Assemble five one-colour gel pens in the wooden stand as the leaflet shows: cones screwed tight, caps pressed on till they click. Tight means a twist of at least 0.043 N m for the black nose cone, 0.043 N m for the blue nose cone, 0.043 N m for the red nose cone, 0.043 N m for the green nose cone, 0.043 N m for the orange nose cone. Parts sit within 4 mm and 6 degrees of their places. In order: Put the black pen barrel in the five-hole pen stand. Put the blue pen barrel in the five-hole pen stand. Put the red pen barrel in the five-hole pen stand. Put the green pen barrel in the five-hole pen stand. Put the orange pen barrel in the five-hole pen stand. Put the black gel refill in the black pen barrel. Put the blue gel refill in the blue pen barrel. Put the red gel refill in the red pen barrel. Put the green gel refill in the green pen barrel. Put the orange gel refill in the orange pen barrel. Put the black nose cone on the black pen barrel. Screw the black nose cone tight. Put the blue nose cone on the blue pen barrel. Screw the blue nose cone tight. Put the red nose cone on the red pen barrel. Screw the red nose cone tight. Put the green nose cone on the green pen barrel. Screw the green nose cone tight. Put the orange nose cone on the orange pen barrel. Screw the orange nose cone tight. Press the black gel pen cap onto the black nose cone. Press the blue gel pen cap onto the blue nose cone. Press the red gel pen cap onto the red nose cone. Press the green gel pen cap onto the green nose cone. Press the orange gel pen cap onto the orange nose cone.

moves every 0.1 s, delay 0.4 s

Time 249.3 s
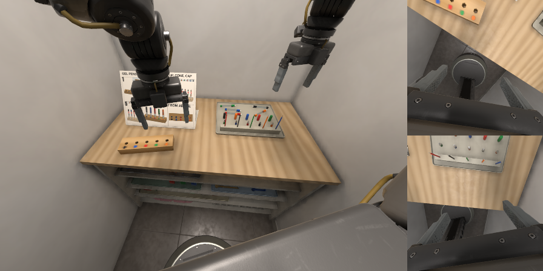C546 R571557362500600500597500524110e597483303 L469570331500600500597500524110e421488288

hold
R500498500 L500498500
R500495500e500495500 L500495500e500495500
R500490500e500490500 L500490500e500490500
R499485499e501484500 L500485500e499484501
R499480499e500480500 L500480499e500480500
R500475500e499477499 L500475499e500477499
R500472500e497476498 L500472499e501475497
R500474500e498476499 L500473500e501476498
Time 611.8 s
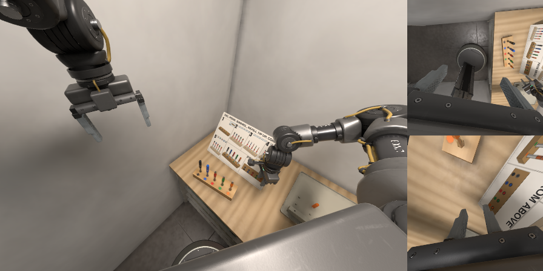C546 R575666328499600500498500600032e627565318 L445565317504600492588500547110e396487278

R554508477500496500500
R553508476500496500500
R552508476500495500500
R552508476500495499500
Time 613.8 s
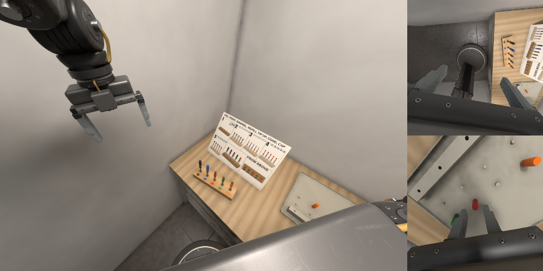C546 R667683284500600500468500595032e652553268 L445565317504600492588500547110e396487278

R500518500
R499523500
R499521500
R499515500
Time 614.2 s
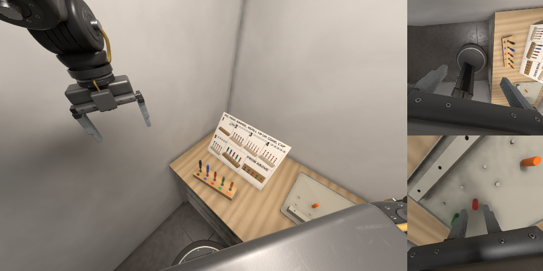C546 R667684284500600500468500595032e652554269 L445565317504600492588500547110e396487278

R500509500
R500504499
hold
R500500500
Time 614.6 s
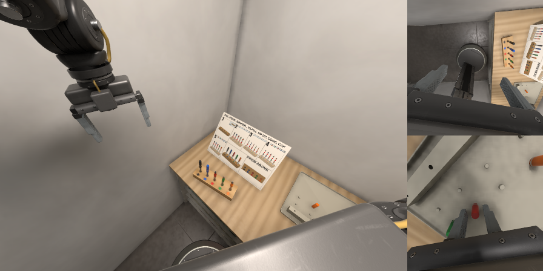C546 R667692284500600500468500595032e650562276 L445565317504600492588500547110e396487278

R500500501500500500468
hold
hold
hold
hold
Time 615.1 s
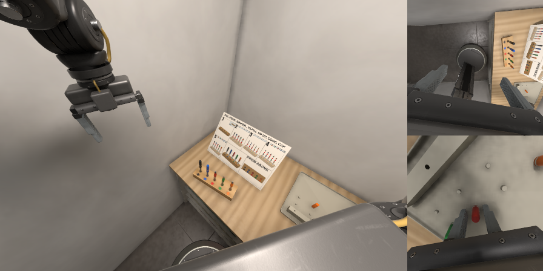C546 R667693284500600500468500595032e650563277 L445565317504600492588500547110e396487278

hold
hold
hold
R500493499
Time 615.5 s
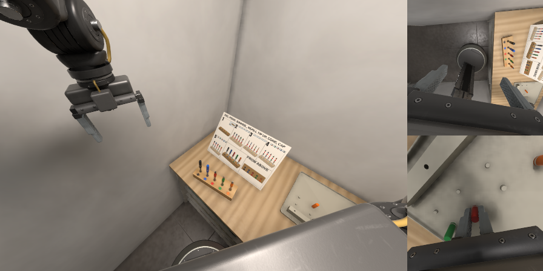C546 R667693284500600500468500595014e650563277 L445565317504600492588500547110e396487278

R500486499
R500482499
R497482501e503484489 Le500500500
R487482507
R475483513
R461485521
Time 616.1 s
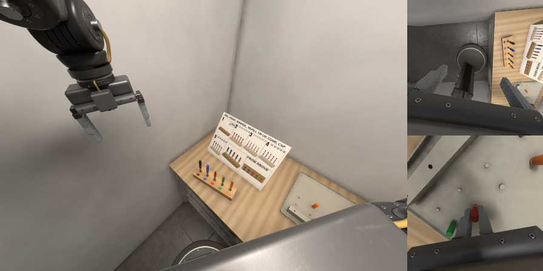C546 R667689284500600500468500595014e651559274 L445565317504600492588500547110e396487278

R452488524
R448491526
R448492525
R447493526
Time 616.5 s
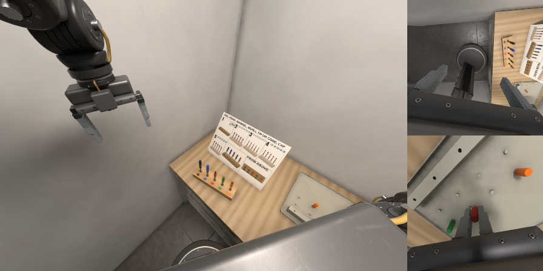C546 R660683288500600500468500595014e652554271 L445565317504600492588500547110e396487278

R447494525
R448493524
R447493524
R446493524
